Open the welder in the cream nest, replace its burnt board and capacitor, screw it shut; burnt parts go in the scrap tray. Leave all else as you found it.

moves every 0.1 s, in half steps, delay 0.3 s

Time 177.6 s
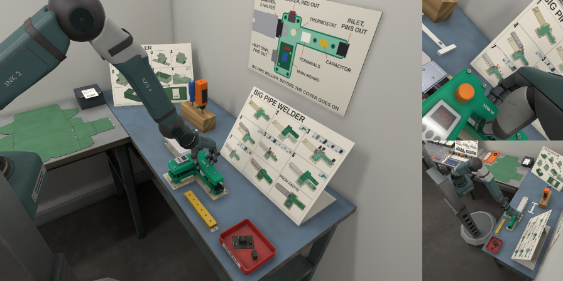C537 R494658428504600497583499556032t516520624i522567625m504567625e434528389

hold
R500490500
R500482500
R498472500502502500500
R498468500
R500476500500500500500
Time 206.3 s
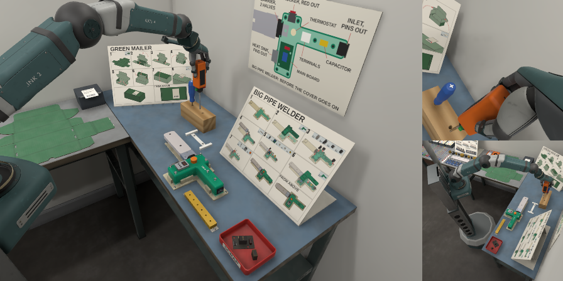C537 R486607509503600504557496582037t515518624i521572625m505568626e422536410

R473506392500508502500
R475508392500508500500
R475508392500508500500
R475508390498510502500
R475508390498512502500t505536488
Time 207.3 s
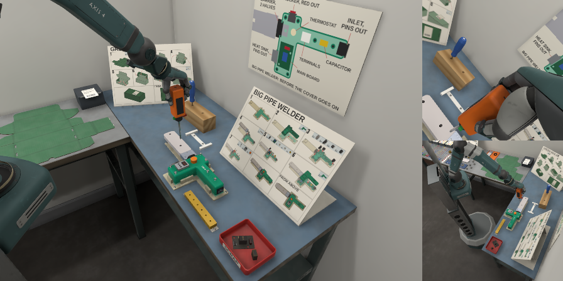C537 R470609453504600506568493573037t516518624i521572625m505568626e406501378

R487506433498510500500
R496504462
R501500486
hold
hold
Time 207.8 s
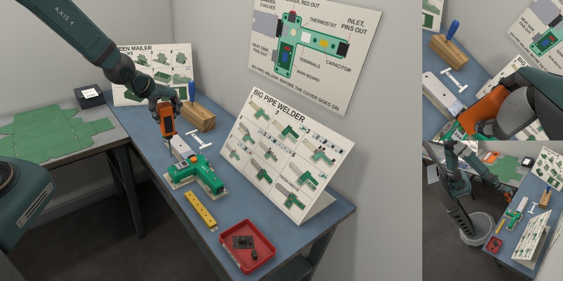C537 R464612430504600506576492565037t516518624i521572625m505568626e399495366

R502510500498500500500
R502522500496500502500
R502522502
R502516500
R500512498
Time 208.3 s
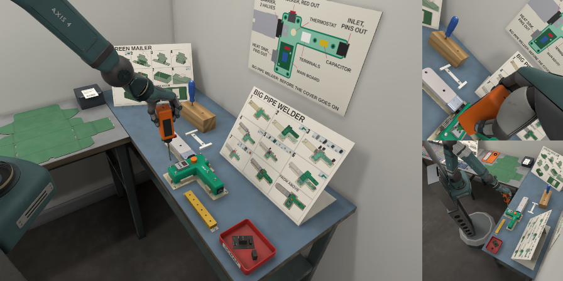C537 R464613428504600505576493565037t516518624i521572625m505568626e400495366

R498512500
Rt503536488
R500502500
hold
hold
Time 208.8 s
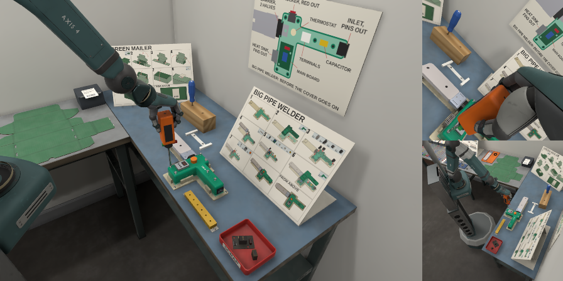C537 R464618428503600504576495565037t516518624i521572625m505568626e403497369

R500502500
R498504500
hold
hold
R500504500
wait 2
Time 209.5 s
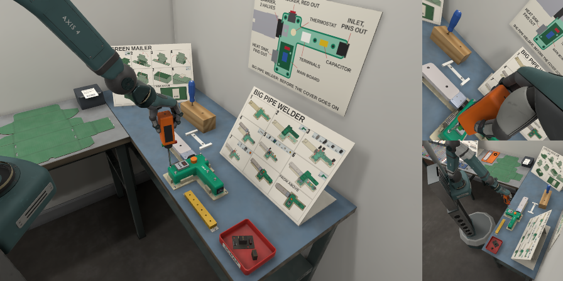C537 R464618428503600504576495565037t516518624i521572625m505568626e403497369

hold
hold
hold
hold
R498510500
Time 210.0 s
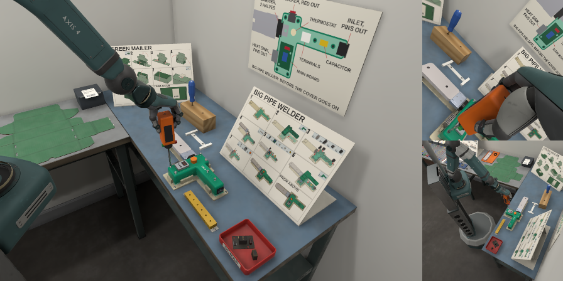C537 R464618428503600504576495565037t516518624i521572625m505568626e403497369

R498514498
R498516498
hold
hold
R498516500
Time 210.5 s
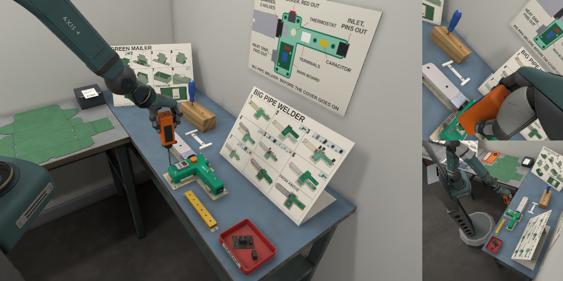C537 R464618428504600505576494565037t516518624i521572625m505568626e403497369

hold
R500518498
hold
hold
hold
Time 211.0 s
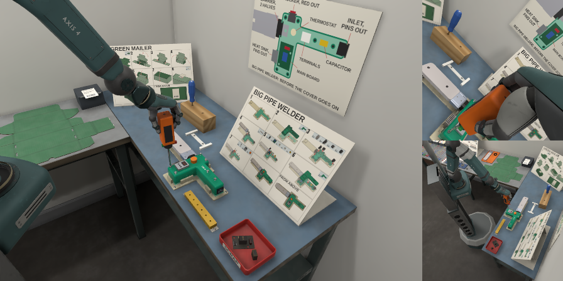C537 R464618428504600505576494565037t515518624i521572625m505568625e404497370

R498516500
hold
hold
hold
R500514500
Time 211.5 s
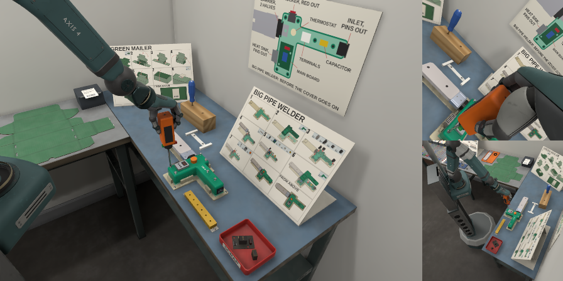C537 R464619428504600505576494565037t515518624i521572625m505568625e404497370

R500512500
R500510500
hold
R500508500
hold
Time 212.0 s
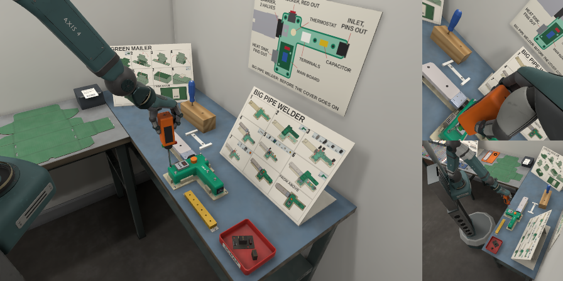C537 R464619428503600504576494565037t515518624i521572625m505568625e404497370

hold
hold
hold
hold
hold
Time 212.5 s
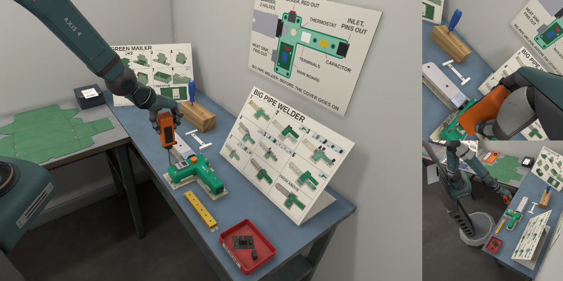C537 R464619428503600504576495565037t515518624i521572625m505568625e404497370

hold
R500506500
R500506500500500500500
hold
hold
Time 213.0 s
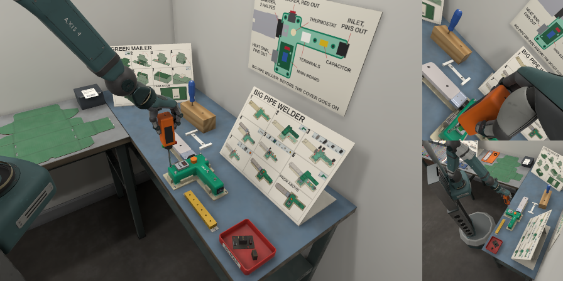C537 R464619428503600504576495565037t514518624i521572625m505568626e404497370

hold
Rt513536489i498481494
hold
Rt520536489i498483495m499483494
R505504491t522536489
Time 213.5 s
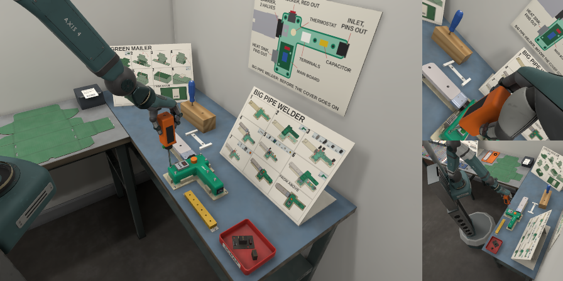C537 R464619428504600504575494565035t506519623i522569625m505569626e404497370

Rt525537489
hold
R507502491t527537488
R507500491
Rt528538487
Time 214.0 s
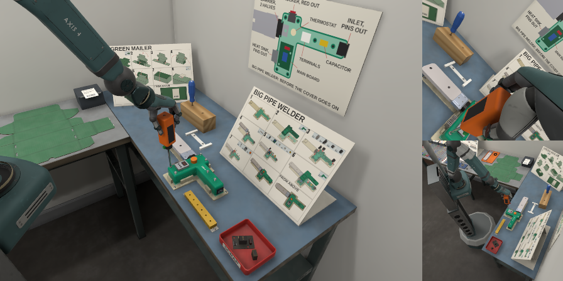C537 R463619429504600505575494566034t502519623i522567624m506570626e404497370

hold
hold
hold
R507498491498500498500
R505498493496496496500
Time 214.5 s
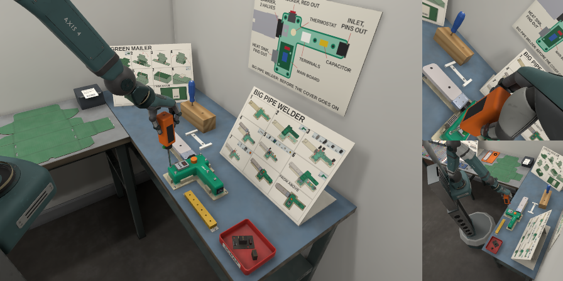C537 R463619429504600504574494567035t505519623i522568624m506570626e404497370

R506498495496494496500m498482493
R504498496496494496500
R503498494496494496500
R503498494496494496500t523538486i498482494m499484493
R503498494495494494500
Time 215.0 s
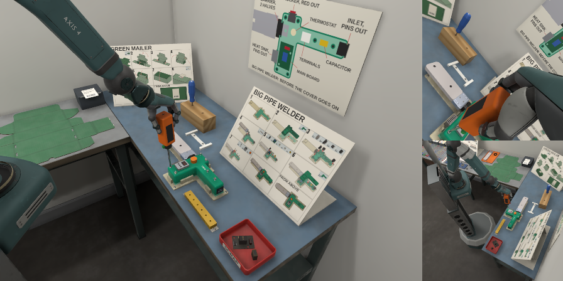C537 R462619430506600501570495571035t508518624i522568625m505569626e403497370

R503498494497494494500
R501496494497494494500t520538486m501485494
R501496494497494494500
R503496494498496496500
R505494493
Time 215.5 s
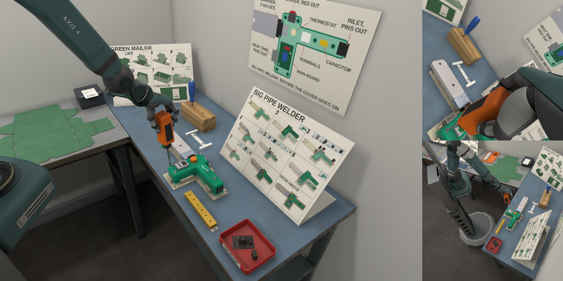C537 R462619430511599498563495578036t513518624i521569625m503569625e403497371

R505492493500500498500
R505490493500500498500
R503490490500500498500
R499490488
R501490488502502498500t514537487
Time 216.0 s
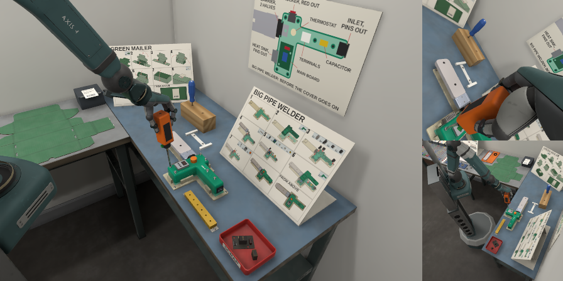C537 R461619431514599495558496581036t517519624i521570625m504568625e402497370

hold
hold
Rt512536487
hold
R510494495500502500500
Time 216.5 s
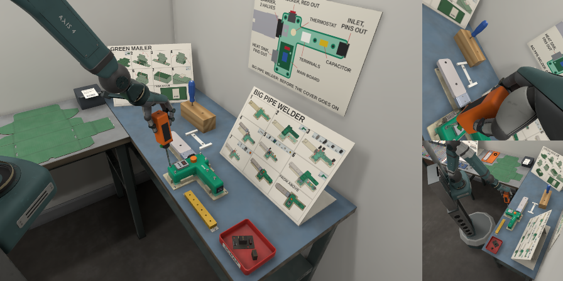C537 R460619430515599495557495582035t519519624i521570625m504568625e401496370

R510494499500500498500t511536488
R508494497500500498500
R506494495500498496500
R505494493500498496500t509536488
R503496494
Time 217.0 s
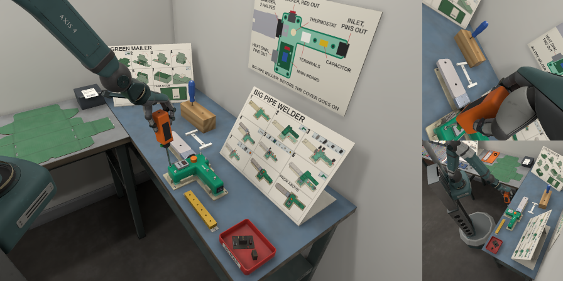C537 R460618431516599495556495583035t519519624i521570625m504568625e401496370

R499496492500500498500
R497496488
Rt507536488
hold
hold
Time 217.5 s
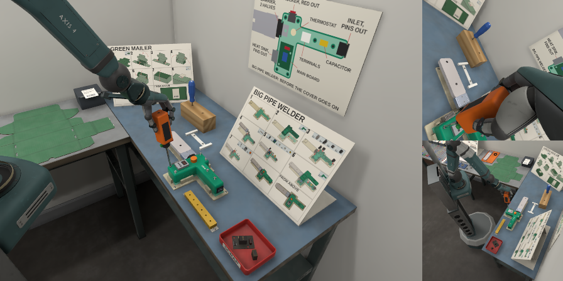C537 R460618430518598494553495585035t520519624i520571625m503568625e401496370

R508494497502506502500t506536488
R512494499
R512494497502508502500t505536488
R510494495504508504500
R508494495504508504500
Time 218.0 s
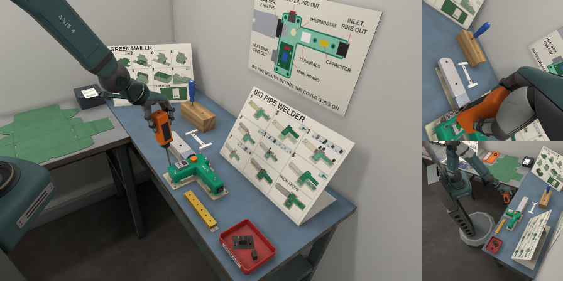C537 R460618430517598495554495584035t519519624i520571625m503568625e401496370

R507496493502508502500
R507496493504508502500
R507496493504508504500t506536488m501485494
R507496493502508504500
R509496493502508504500
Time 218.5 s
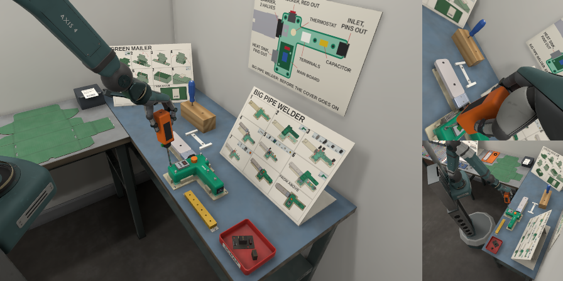C537 R461618430514599496559495581035t517519624i520570625m503568626e402496370

R507496491504508502500
R507498491504508502500
R507498491502508504500
R509496493502508504500
R509496493504508504500
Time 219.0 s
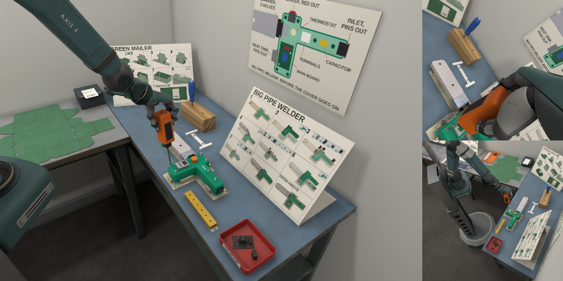C537 R462618430512599498563494578035t515519624i520570625m504569626e402496370

R507498491504508504500
R507498491502508504500
R509498491502508504500
R509498491504510504500
R509498489
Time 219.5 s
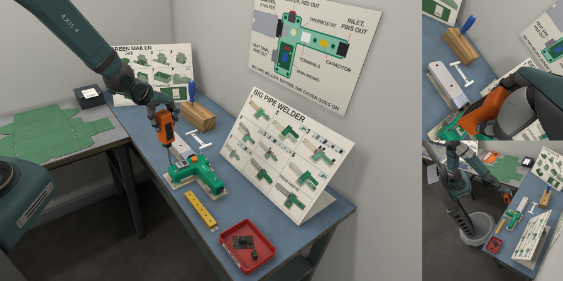C537 R462618430508600499567495574035t513519624i521570625m504569626e402496370

R509498489504508502500
R509496491504510504500
R509496491504510504500t513536488m500483493
R509498491502508504500
R507498489502508504500
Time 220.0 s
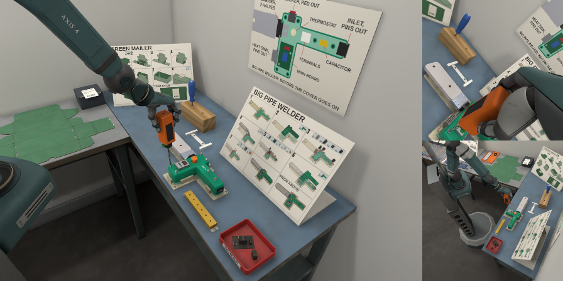C537 R463618429506600502571494570035t511519624i521570625m504570626e402496369

R509498489504510504500
R505498485
R500498484t516536488i499482494
hold
hold
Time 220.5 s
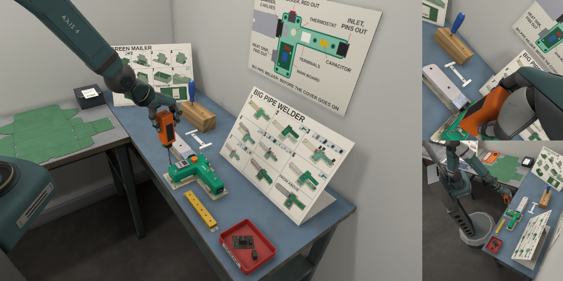C537 R463618429504600504575494566035t510519624i521569625m503570626e403496369

hold
R511494493500506502500
R516494494502508504500t517536487
R513496493502510504500
R511498489502510504500t518537487
R511498487502510504500
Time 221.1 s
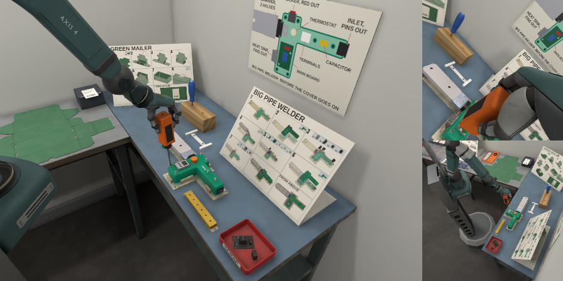C537 R463618428504600505575494566035t510519624i521569625m503570626e402496369

R511498487504510504500
R511498487504510504500
R509498485504510504500t520537487
R506498483
R504498481
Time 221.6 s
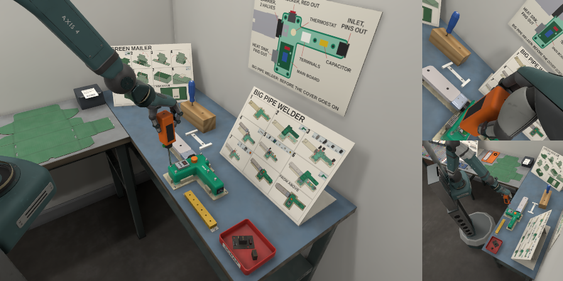C537 R463618429502600507578495562035t510519624i521569625m504570625e403496369

R504496483
hold
Rt521538487
hold
hold
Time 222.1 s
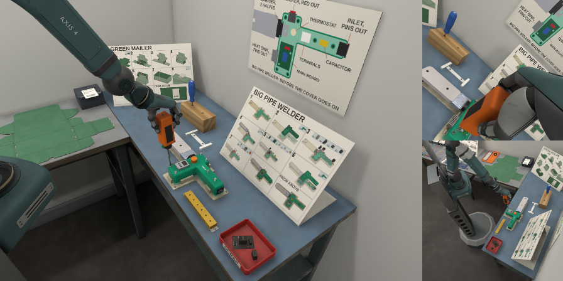C537 R463618428501600508579494561035t511519624i521569625m504570625e402496369

R511496493498502502500
R514496497498500500500
R512496497498500498500
R508496495498500498500
R507496493498500500500
